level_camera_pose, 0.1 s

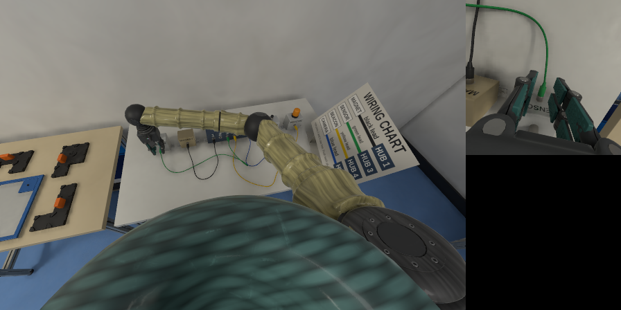R -380 712 502, -1 100 0, -98 -1 -21, 31. Base. Head -14 57. Camera 798, 0 84 55, 100 0 0
R405678376499600500402499479031 B500500500 E500500

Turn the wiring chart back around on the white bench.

R410668375497600502402498480050
